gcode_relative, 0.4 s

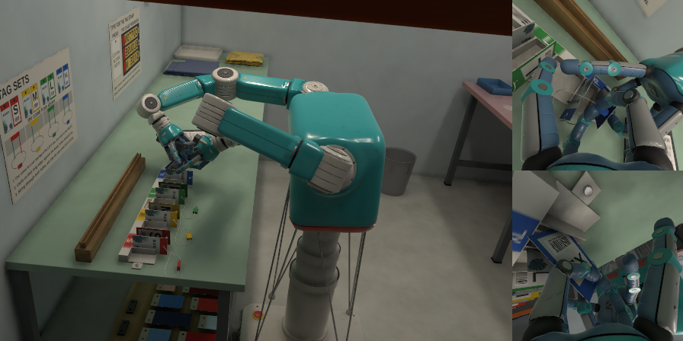R 464 -99 77, -66 23 -72, -75 -8 66, 0, tips 0 -7 110, 91 0 113, 0 7 110, -90 0 114. L 471 -71 83, 82 -3 -58, 57 -3 82, 2, tips 0 8 111, 76 0 121, 0 -8 111, -75 0 122. Base. Camera 227 1302 788, 0 -89 -46, -100 -5 8

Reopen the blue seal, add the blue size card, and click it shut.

T1 M100 (thumb) 0.0 0.1 0.9
T1 M100 (index) -5.3 0.0 3.3
T1 M100 (middle) 0.0 0.2 1.3
T1 M100 (ring) 5.8 0.0 3.3
T2 G91 G1 X0.0 Y0.0 Z0.0 A0.0 B0.0 C0.0 S0.0
T2 M100 (middle) 0.0 -0.5 1.4
